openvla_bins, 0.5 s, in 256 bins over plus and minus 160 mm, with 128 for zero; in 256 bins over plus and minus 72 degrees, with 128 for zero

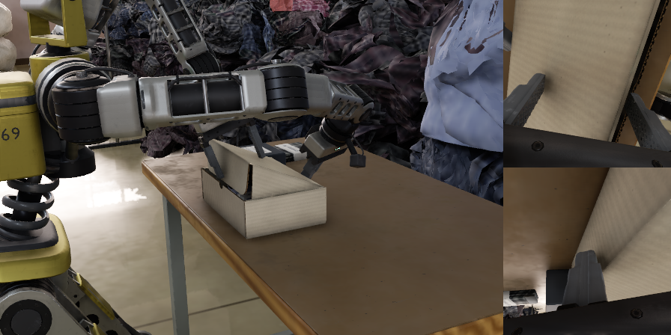R 118 18 1373, -40 69 61, -66 24 -71, 0. L -25 -11 1332, 37 90 23, -86 43 -28, 90. Base. Camera 483, -4 -96 -29

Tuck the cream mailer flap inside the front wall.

127 128 128 128 128 128 0 129 127 128 127 127 130 180 128 128 128
